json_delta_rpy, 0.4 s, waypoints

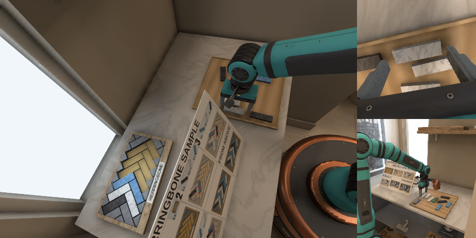R 564 -186 45, 0 0 -100, 99 -16 0, 90. Base. Camera 623 198 649, 22 -43 -88, -97 -21 -14

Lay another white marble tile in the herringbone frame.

{"arm": {"position": {"x": 1.5, "y": 1.6, "z": -17.2}}}
